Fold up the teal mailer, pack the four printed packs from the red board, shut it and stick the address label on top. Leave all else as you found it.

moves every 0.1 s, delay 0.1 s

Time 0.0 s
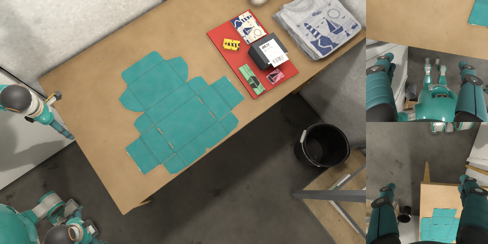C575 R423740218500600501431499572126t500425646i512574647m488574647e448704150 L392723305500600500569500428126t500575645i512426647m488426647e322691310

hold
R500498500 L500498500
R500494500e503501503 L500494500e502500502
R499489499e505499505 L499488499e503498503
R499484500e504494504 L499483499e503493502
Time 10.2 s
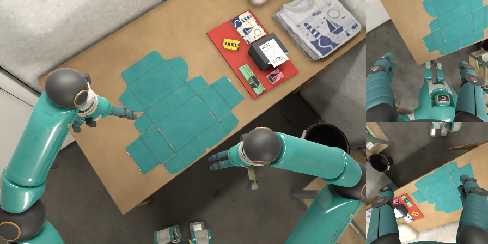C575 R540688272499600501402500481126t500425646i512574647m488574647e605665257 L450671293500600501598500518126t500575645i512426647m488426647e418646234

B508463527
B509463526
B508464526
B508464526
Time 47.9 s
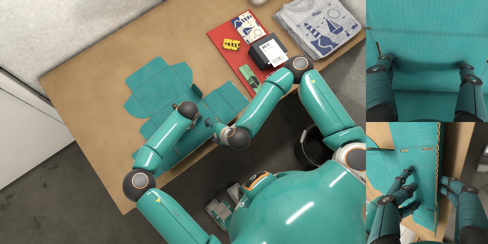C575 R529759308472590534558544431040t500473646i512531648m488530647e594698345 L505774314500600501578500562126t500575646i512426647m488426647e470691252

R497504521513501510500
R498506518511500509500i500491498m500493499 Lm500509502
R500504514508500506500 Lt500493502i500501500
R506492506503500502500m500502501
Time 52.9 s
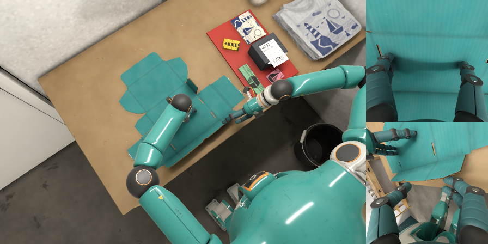C575 R550759318441576473570564531063t500459646i512540647m488540647e658705341 L500774320500600501578500562126t500575645i512426647m488426647e472693254

R490504522501490500500
R483499524501488499500
R476497521500486499500
R471496514500485500500
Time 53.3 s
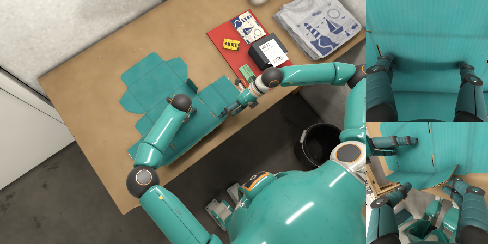C575 R545760326447577464564564543063t500459646i512540647m488540647e652709343 L500774320499600501578500562126t500575645i512426647m488426647e472693254

R469496505500485500500
R469496496500485500500
R471498488501483500500
R475501481501481500500
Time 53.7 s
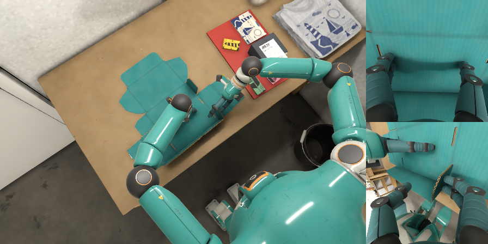C575 R533758326457576452552564556064t500459646i512541647m488540647e635713346 L500774320500600501578500562126t500575645i512426647m488426647e472693254

R481503477500482500500
R489505476500483500500i500499500 Lm500507503
R494506478500486500500
R497505482500489500500
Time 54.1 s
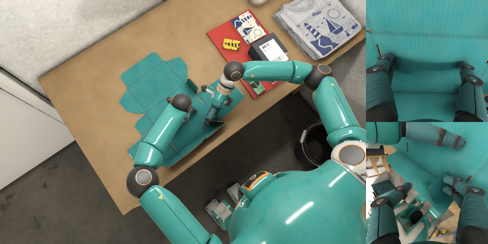C575 R527759316471577443535564569064t500459646i512540647m488541647e619716346 L500774320500600501578500562126t500575645i512426647m488426647e472693254

R499503493500496500500
R500499509500505500500m500498500
R503494521499512500500 Lm500507502
R508490527499517500500
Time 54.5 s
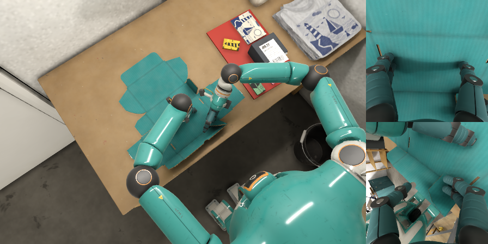C575 R527759315472577443534564569063t500459646i512540647m488540647e617717346 L500774320500600500578500562126t500575645i512426647m488426647e472693254

R513488527500519500500
R517485526500518500500 Li500503500
R518485521499515500500m500501500
R515488516499512500500m500501500
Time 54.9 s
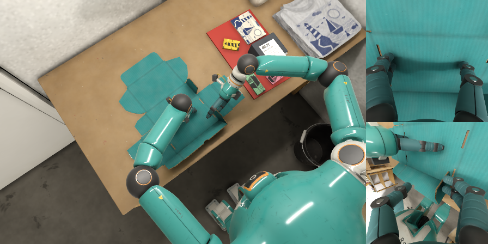C575 R533753326457577452551564557063t500459646i512540647m488539647e630712347 L500774320500600501578500562126t500575645i512426646m488426646e472693254

R509493511500508500500
Li500502502
hold
Lm500507503
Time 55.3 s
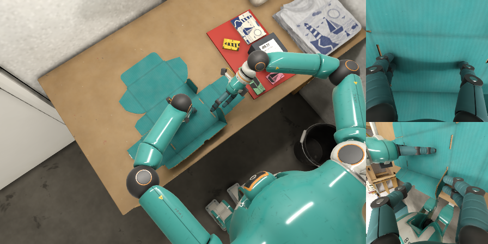C575 R536750330453577457556564552064t500459646i512540647m488540647e638709347 L500774320500600501578500562126t500575645i512426646m488426646e472693254

hold
Rt500491500i500508500m500508500 L498507496t500490501i500510500m500511501e500499499
Rt500483500i500516500m500517500 L498495493499498500500t500487500i500513500m500513500
Rt500478500i500524500m500524500 L496485489500497499500
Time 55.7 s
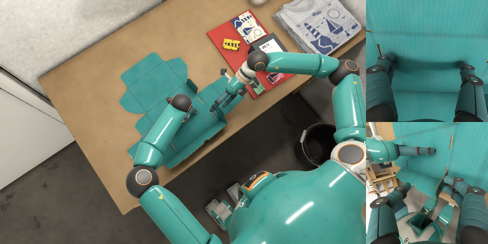C575 R536750330453577456556564552071t500455646i512543647m488543647e638709347 L499774320499600500578500562126t500573646i512430647m488431647e472692254

Rt500473500i500526500m500527500 L492479487503496497500t500491499i500511499m500510499
Rt500482500i500517500m500518500 L487478481505494495500t500494500i500511500m500511500
Ri500511499m500511499 L479482474507493493500t500494500i500512500m500512500
Rt500495499 L474483467509492491500t500494500i500512500m500512500
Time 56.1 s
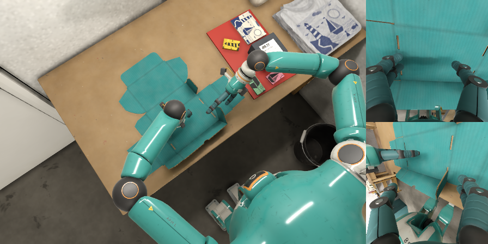C575 R536750330453577456556564552126t500428646i512571647m488572647e638709347 L495765313504600506573493568097t500559646i512445647m488445647e465687246

R500501500t500498500m500501500 L472481463510490489500t500493500i500512500m500512500
R497500499502501498500t500498499 L479481461511491488500t500493500i500505500m500505500
R491500497506502496500 L492484462512492489500t500492500i500505500m500505500
R483500495510502493500 L506486462512494489500t500491500i500504500m500503500
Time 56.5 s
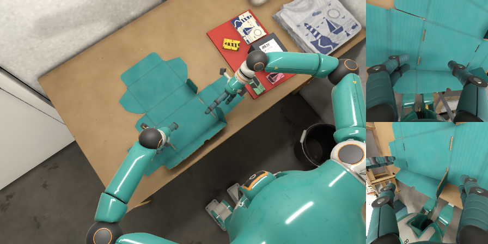C575 R535749330454578459558562553126t500425646i512574647m488574647e637708347 L486756297518595524560470574078t500552646i512456647m488457647e451683218

R477499494513502490500 L520488461513495489500t500491500e495492442
R472499492516503488500 L528490462513495490500t500489499i500510499m500511499e499491446
R468500490520504487500 L530491465513496490500t500500499i500501500m500501500e503494451
R465505491523505487500 L527492471511498491500t500495500i500503500m500503500e505494461
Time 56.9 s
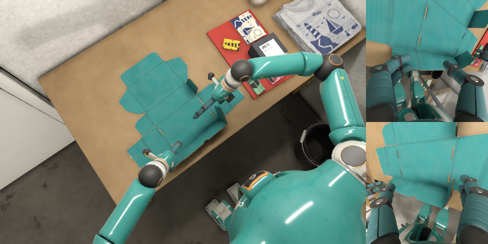C575 R524749328465592479568540562126t500425645i512574647m488574647e622703349 L495751281529585544548447570061t500540645i512463646m488463646e449679192

R465511492524505489500 L520494477508498494500t500501500i500496500m500496500e506496472
R470520494523505492500 L513498485505499496500
R475523497522504495500 L506499494
R483531498516503497500 L502501499500500499500
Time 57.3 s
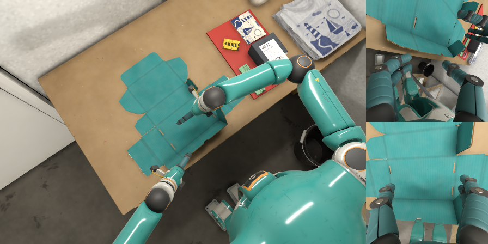C575 R511755325479596515576506565126t500424645i512574647m488574647e595698345 L503748272534577554542436564063t500541645i512461646m488461646e451677178

R490535499509502499500
R497534499
R500528499501500500500
R500521500
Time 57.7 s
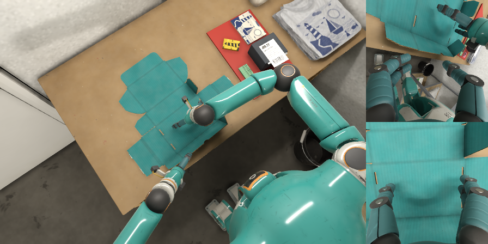C575 R507769325481594528578497563126t500424645i512574647m488574647e586704340 L503748273534577554541436565064t500541645i512460646m488460646e451678178

R500517500
R500512499
hold
hold
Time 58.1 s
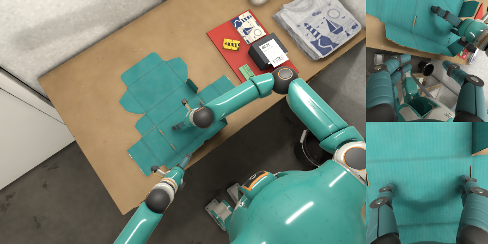C575 R507773325481594529577497563126t500425645i512574647m488576646e585707339 L503748272534577554541436565064t500541645i512460646m488460646e451677178

hold
Rt500501501m500497501
R502508500 L499507500
R501512500 L497519500500501500500
R501513500m500496501 L496528501500502500500
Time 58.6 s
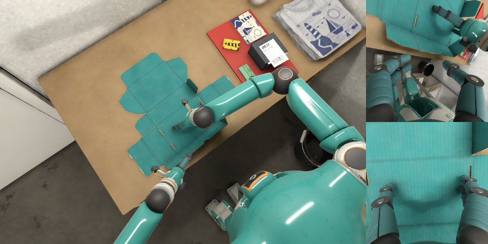C575 R506774325480594529577497563126t500425646i512574647m488576646e585707339 L503750272534577554542436564064t500541645i512460646m488460646e451678178

R502513501m500495502 L494529502500503500500
L489521504499505500500
Rm500494503 L483511508499508500500
Rm500493503 L480502515500511500500
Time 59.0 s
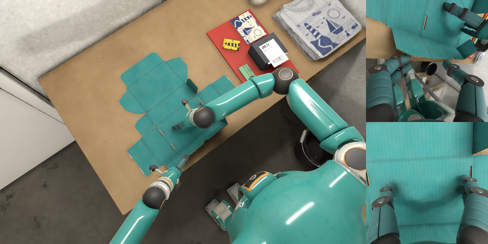C575 R506774325480594528577497563126t500425646i512574647m488577645e585708339 L499761274539577551547436561064t500541645i512460646m488460646e450684182

L480497522500513500500
Rm500492503 L485493528500514500500
Rm500492504 L493492531501515499500e497508531
Rt500501500m500491504 L503493531501516499500i500501501e498509535
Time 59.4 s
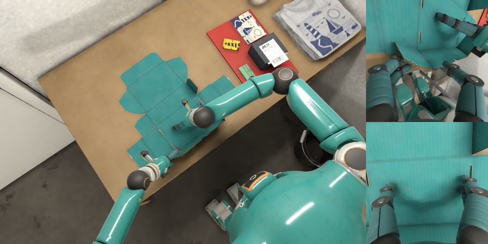C575 R506774325480594528577497563126t500425646i512574647m488576645e585708339 L493759282547577543556436552065t500541645i512459646m488460646e449686188

L512495529500516500500
Rm500490504 L518497526500517500500i500502501
L523499521500518500500
Rm500490504 L526502513500518500500i500503500
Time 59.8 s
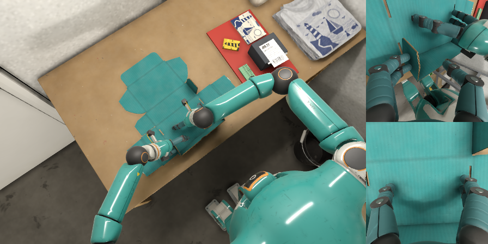C575 R506774325480594529577497563126t500424645i512574647m488576646e585708339 L499757294557577530567436536065t500541645i512459647m488459646e449691204

Rm500489504 L526505506500517500500i500501499
L522506502501514500500m500503500
L517506500501511500500
Rt500502501m500488504 L506503500500504500500i500499500m500503500
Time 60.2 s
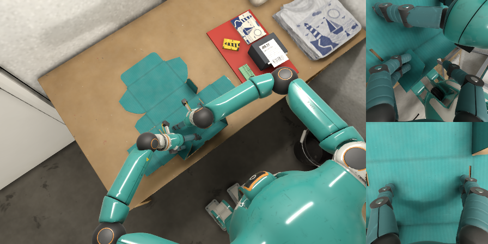C575 R506774325481594529577497563126t500424645i512574647m488576646e585708339 L509759296562577516574436519064t500541645i512461646m488458646e451695216

L492498501499495500500
Rt500503501 L480493500500488500500
Rm500488504 L472490498500483500500m500501501
Rt500503502m500487504 L470487493500481499500
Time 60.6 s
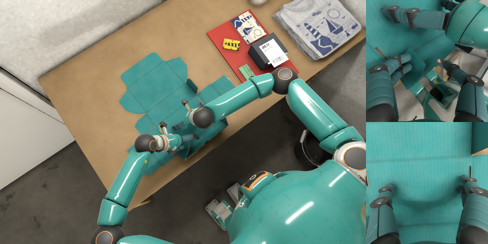C575 R507774325481594529577496563126t500424645i512574647m488575646e585708339 L505757295560577522572436526064t500541645i512460646m488461646e450695214

Rt500504502 L471484488500482499500e495479464
L476485486500484500500m500499500e497479467
L481488489500488500500
Rm500486504 L488494493500493500500
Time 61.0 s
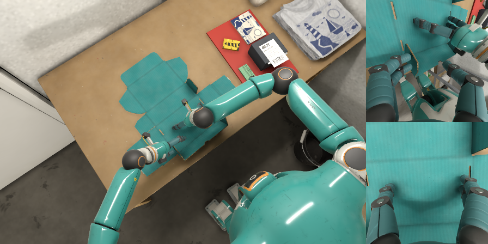C575 R507774325481594529577497563126t500424645i512574647m488576646e585708339 L494751290553577537563436543064t500541645i512460646m488461647e448686200

Rt500504502 L494497498500497500500
Rm500485505
Rt500505502
hold
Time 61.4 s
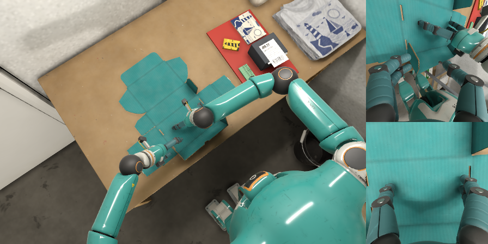C575 R507774325481594529577497563126t500424645i512574647m488575646e585708339 L492749289551577539561436546064t500541645i512460646m488460647e448685195

Rm500485505
Rm500484506
Rt500506502 L498501502
Rm500483506
L499501502
hold
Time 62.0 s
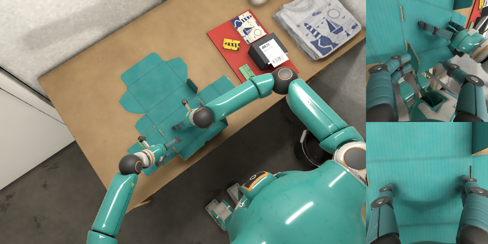C575 R506774325481594529577497563126t500424645i512574647m488576646e585708339 L492750289551577539561436546064t500541645i512460646m488460647e448685196

Rm500482505
L497501502t500496500i500504500m500504500
Rt500507502 L489505506499499501500t500488500i500512500m500512500
Rm500481506 L479510512497499503500t500488500
L470514517496499504500t500488500i500512500m500512500
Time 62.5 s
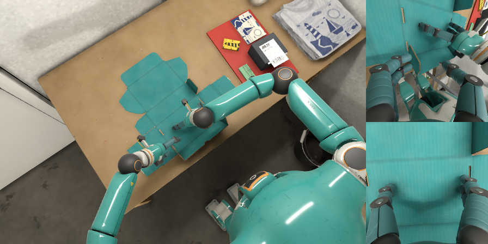C575 R507774325481594529577497563126t500424645i512574647m488575646e585708339 L490750290551577539561436547057t500537645i512463646m488463647e448685196

Rt500508503 L463517521496499504500t500489500i500512500m500512499
Rm500480506 L459519523496498505500t500492498i500506499m500507498
Rt500508504 L457520524496498506500t500498500i500502500m500503500
L458519523496498506500t500496499i500503499m500503499
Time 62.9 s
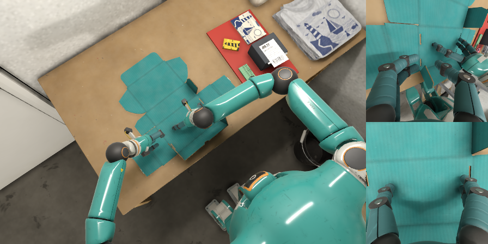C575 R506774325481594529577497563126t500424644i512574647m488576646e585708339 L474757298545582535564443551029t500523645i512477646m488477646e449690206

Rm500479506 L461518521496498505500t500484495i500513497m500512497e507508530
Rt500509503 L468517518497499505500t500498500i500502500m500502500
L476516514498499504500t500488496i500510497m500511497
Rt500509503 L485517508t500508503i500496502m500496502
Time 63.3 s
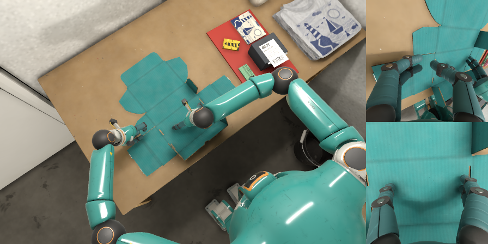C575 R507774325481594529577497563126t500424645i512574647m488575646e585708339 L458765307538587531567451556012t500513642i512484645m488484645e451694218

Rm500478506 L493517504
Rm500478507 L498517502
L499515501
Rt500510504m500477507 L499509501
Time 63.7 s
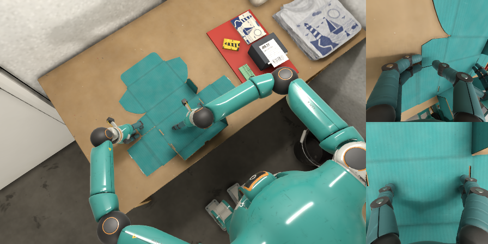C575 R507774325481594529577497563126t500424645i512574647m488575646e585708339 L454772309536588530568453556022t500520645i512481646m488482646e453698222

Lm500498501
L500505502499500500500i500497501m500497501
Rm500476506 Li500496501m500496501
Li500495502m500495502
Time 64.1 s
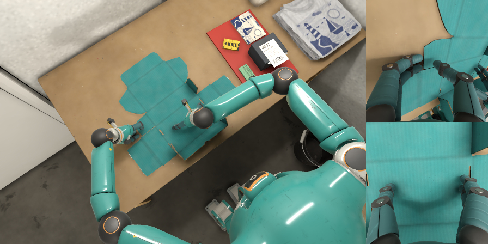C575 R507773325481594529577497563126t500424645i512574647m488575646e585708339 L454773308536588530568453557021t500521645i512483646m488483646e453699223

L501504502i500494502
Rt500511503m500476506 L504502504501500499500m500494502
L507501506501500498500i500494502m500494502
Rm500475506 L508501507501500498500i500495502
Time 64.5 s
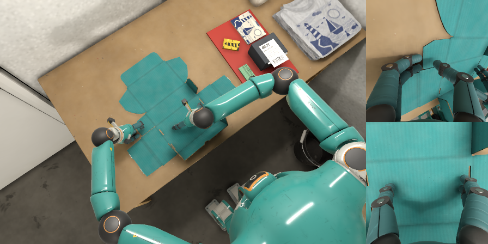C575 R507774325481594529577497563126t500424645i512574647m488575646e585708339 L455773309536588531567453557023t500521645i512481646m488481646e453699223

Rt500511504 L508502507501500498500
Rm500474507 L507502506501500498500m500497501
Rt500512504 L506503506m500499501
Rm500474507 L506501505
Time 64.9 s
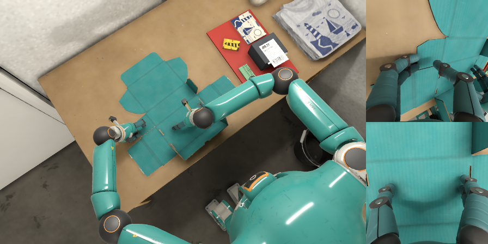C575 R506774325481594529577497563126t500424645i512574647m488575646e585708339 L456772311537587532566451557028t500521645i512476647m488476647e454699224

Rt500512504 L505499504i500502500m500503500
Rm500473507 L504496504502501498500i500504499
L504491504502501497500i500506499m500507499
Rm500472507 L506486505502500497500i500507498m500508498
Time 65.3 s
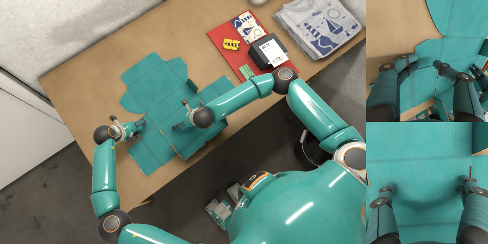C575 R506774325480594529577497563126t500424645i512574647m488576646e585708339 L457771311537587532567451556031t500521645i512474648m488473648e453699223

L508483507502500497500i500509498m500510498
L512482510i500510497m500511497
Rt500512504m500471507 L516482513i500511497m500512497
Rt500511504 L521484517i500511497m500513497
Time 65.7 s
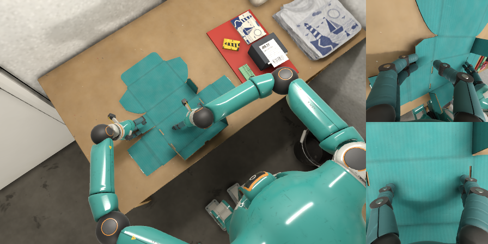C575 R506773325480594529577497563126t500425645i512574647m488575646e585708339 L458762313539586533566449555029t500521645i512475647m488475647e453694223

Rt500511504 L525490520i500510498m500512498
L528498522
Rm500471507 L526506522i500499501
Rt500511504 L524513520i500494503m500496503
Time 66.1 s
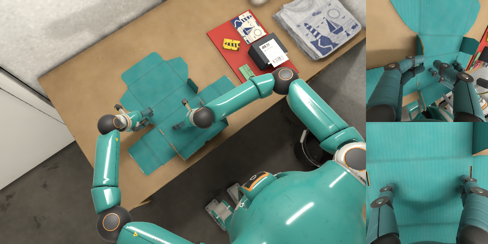C575 R507773325480594529578497563126t500425646i512574647m488574646e585708339 L467757320540585534565448555014t500521645i512490643m488490643e455693228

Rt500511504 L521518518i500490504m500492504e509506517
L518522516i500488504m500488505
L516520515m500490503
R501514500 L512521511m500492502
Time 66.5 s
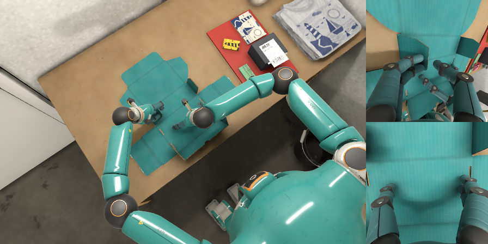C575 R507773325481594529578496563126t500425646i512574647m488574647e585708339 L477764328540585534565447555021t500521645i512482646m488484646e459697237

L508518508i500499500m500493501
Rm500472507 L500504502m500495501
L491489495
Rt500510504 L485481490
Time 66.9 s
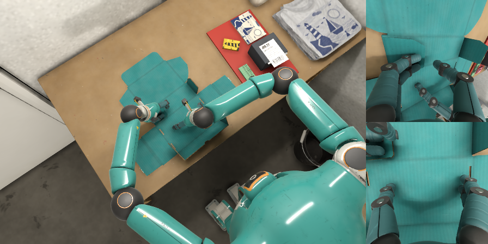C575 R507773325481594529578497563126t500425646i512574647m488574647e585708339 L480768330540585534565448555025t500521645i512480646m488478647e461699239

L485483489m500499500
L483488487m500501499
L482492486499500501500m500502499
Rt500509503 L482497487497500503500m500503499
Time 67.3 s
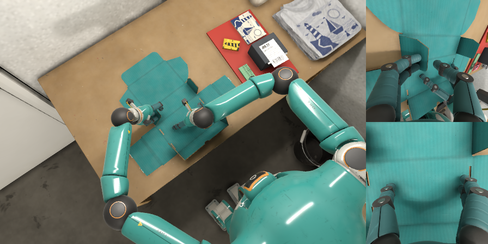C575 R507773325481594529578496563126t500425646i512574647m488574647e585708339 L474761325540585534565447555026t500521645i512480646m488477648e457695233

L485501490496500504500
Rt500508503 L491502495497500503500
hold
hold
